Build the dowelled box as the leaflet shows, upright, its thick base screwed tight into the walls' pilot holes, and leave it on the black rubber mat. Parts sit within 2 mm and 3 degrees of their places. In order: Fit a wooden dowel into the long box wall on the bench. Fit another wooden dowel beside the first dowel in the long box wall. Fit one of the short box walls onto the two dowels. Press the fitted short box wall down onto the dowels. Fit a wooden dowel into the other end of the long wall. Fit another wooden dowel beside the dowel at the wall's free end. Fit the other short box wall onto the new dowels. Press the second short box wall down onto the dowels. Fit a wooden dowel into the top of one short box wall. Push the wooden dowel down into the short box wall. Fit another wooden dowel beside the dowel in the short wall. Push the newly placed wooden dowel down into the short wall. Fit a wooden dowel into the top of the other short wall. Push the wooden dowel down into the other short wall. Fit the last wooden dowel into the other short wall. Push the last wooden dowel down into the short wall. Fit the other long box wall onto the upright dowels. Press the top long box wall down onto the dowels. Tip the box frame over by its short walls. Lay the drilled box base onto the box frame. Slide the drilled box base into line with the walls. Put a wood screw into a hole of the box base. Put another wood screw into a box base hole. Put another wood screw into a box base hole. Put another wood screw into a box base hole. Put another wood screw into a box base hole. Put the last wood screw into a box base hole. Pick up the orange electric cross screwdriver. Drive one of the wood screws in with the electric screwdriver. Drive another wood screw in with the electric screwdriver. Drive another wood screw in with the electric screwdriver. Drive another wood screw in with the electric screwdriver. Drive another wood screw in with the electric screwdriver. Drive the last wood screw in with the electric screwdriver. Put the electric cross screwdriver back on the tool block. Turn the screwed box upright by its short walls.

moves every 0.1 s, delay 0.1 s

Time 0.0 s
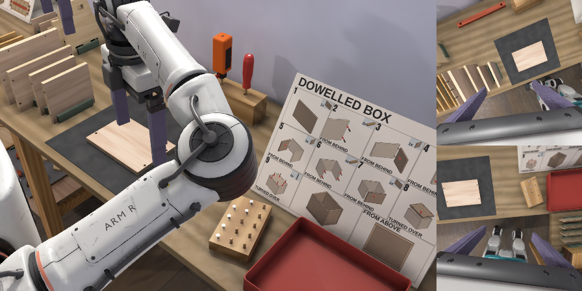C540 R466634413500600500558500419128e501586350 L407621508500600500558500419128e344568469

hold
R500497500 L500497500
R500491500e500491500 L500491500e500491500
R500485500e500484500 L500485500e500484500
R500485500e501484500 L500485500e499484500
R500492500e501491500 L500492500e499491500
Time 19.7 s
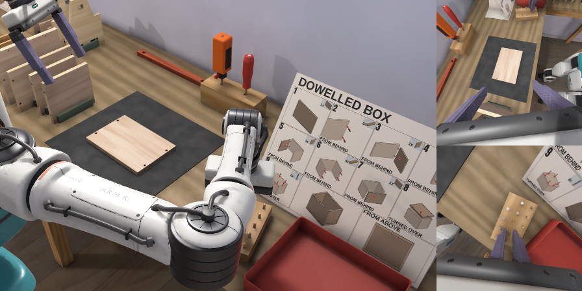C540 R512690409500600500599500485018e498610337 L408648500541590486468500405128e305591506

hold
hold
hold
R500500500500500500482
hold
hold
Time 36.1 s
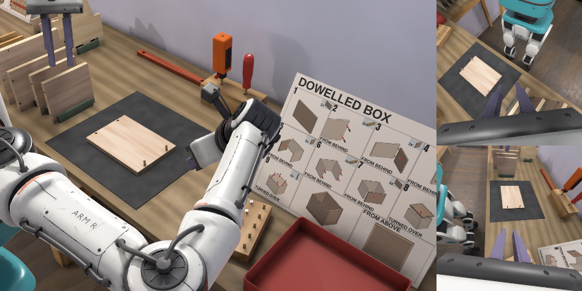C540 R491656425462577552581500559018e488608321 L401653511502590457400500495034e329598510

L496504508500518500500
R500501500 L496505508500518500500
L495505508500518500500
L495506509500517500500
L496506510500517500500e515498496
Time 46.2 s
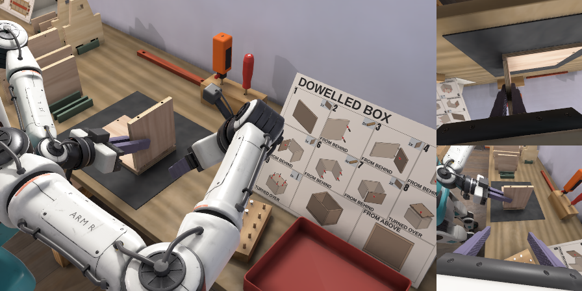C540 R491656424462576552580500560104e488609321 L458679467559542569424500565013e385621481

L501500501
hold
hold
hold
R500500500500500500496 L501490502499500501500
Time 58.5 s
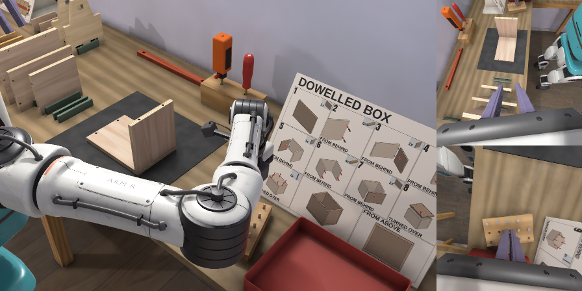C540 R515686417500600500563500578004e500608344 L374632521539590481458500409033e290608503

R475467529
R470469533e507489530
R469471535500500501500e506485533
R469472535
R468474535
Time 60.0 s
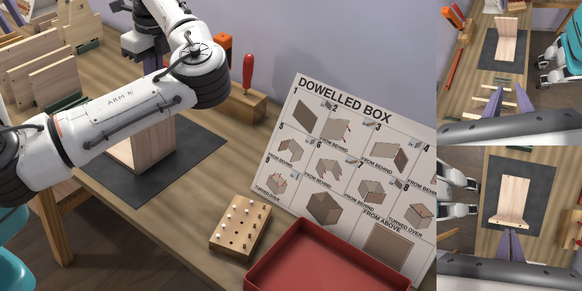C540 R464650473499600500563501578004e493590404 L374632521539590481458500409033e290609503

R467518538
R469525537
R471530535
R473535533
R475538531501500499500
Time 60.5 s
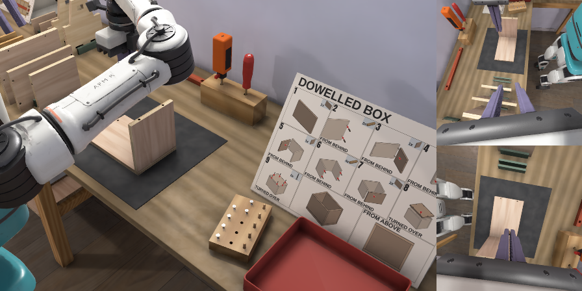C540 R446661494498600499563501578004e478595426 L374632521539590482458500409033e290609503

R477539530e467518526
R478540529
R480538526
R484533521
R492519512501499499500
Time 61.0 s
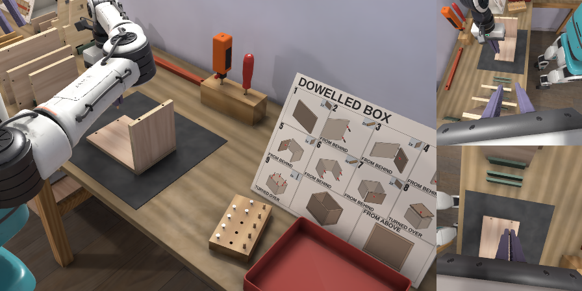C540 R433681509499600499563501578004e459607439 L374632521539590482458500409033e290609503

R499507504
hold
R501500500
hold
hold
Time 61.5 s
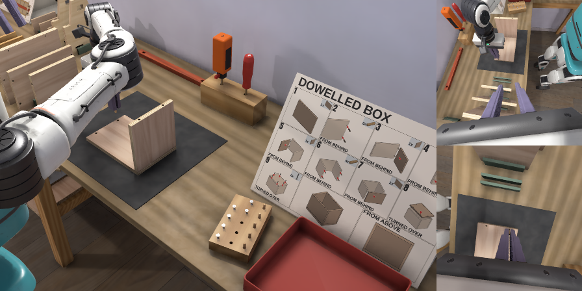C540 R431686512500600500562500578004e454610441 L374632521539590481458500409033e290609503

hold
R502509499
R503518498
R502519498
R501515499
R501508500
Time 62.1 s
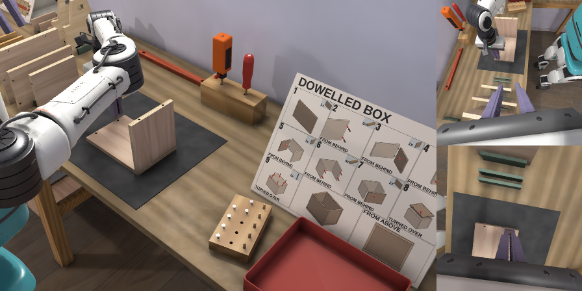C540 R431692512500600500562500578004e454613441 L374632521539590481458500409033e290609503

R500503500
hold
hold
R500505500
R500508500
R500508500
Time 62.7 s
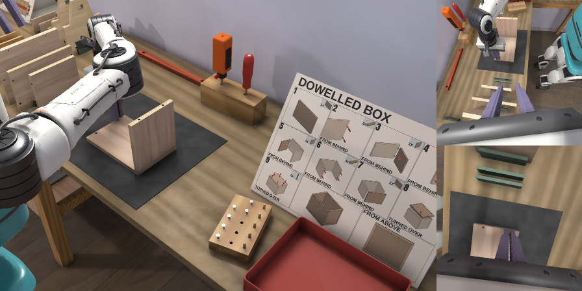C540 R431694512500600500562500578004e454614441 L374632521539590481458500409033e290609503

hold
hold
R500507500500500500514
hold
hold
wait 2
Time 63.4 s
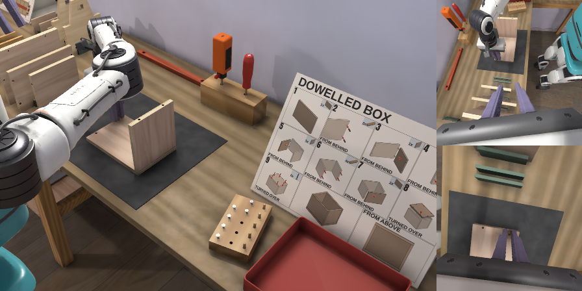C540 R431696512500600500563500578018e454615441 L374632521539590481458500409033e290609503

hold
hold
hold
R500486501
R501472499
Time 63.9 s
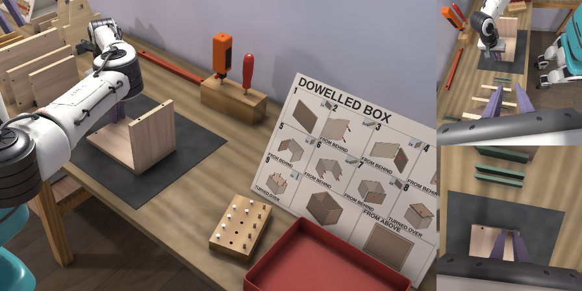C540 R431696512500600500563500578018e454616441 L374632521539590481458500409033e290609503

R505461494500501501500e515476496
R510457487e523471490
R516456480
R520460473
R524464468499500501500
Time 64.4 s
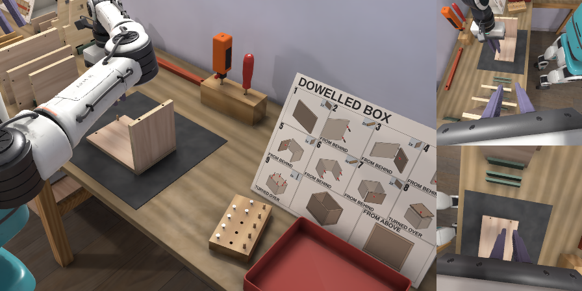C540 R435676507499600501563500578018e464603437 L374632521539590481458500409033e290609503

R527468465
R528473463499501501500e535485467
R529477461e533486464
R530481459499500501500e531490462
R531485458e529494459
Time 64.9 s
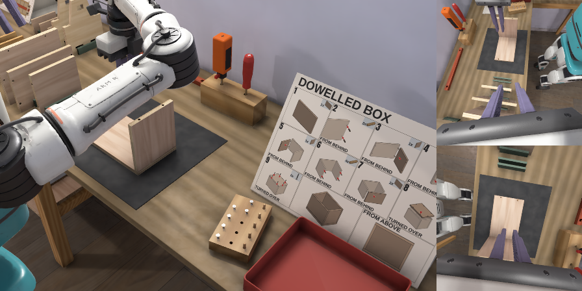C540 R450659488499600501564500577018e484594420 L374632521539590481458500409033e290609503

R532490458e526497458
R532495456e524501456
R532500456e521503455
R533504456
R532509456
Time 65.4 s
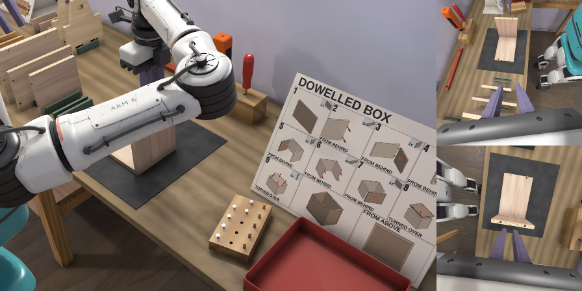C540 R467654465498600501564500577018e498593395 L374632521539590481458500409033e290609503

R531512457
R531515458
R530517459
R529520459
R529522460
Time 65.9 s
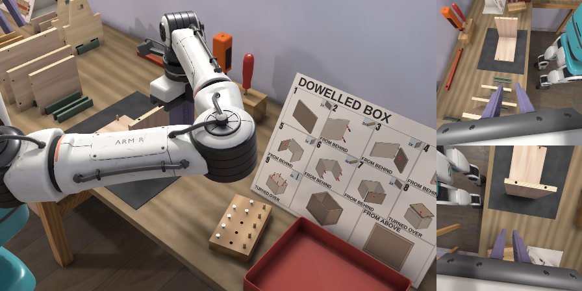C540 R484661442498600501564501577018e504600369 L374632521539590481458500409033e290609503

R529522460499500499500
R529522460
R530522461
R530521461499500499500
R530521460
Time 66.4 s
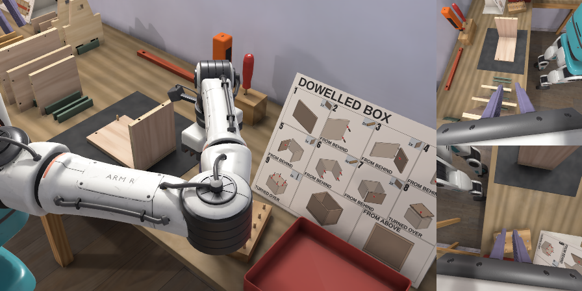C540 R500673420498600500564501577018e501606345 L374632521539590481458500409033e290609503

R529520461500500499500
R527518465
R522514471
R513508483499499499500
hold
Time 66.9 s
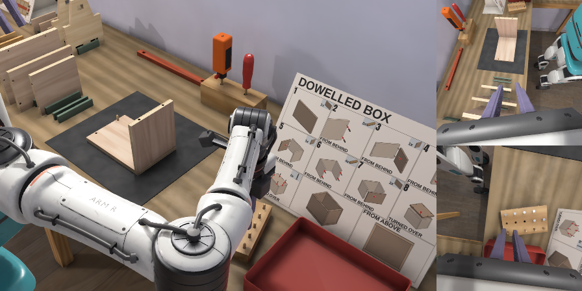C540 R515683400499600500563501577018e493609329 L374632521539590481458500409033e290609503

hold
hold
hold
hold
hold
R500509500
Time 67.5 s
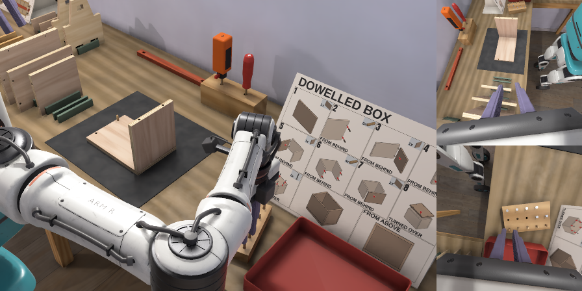C540 R516684399500600500563501578018e493609328 L374632521539590481458500409033e290609503

R500518501501500500500
R500520500
R500516500
R500509500
hold
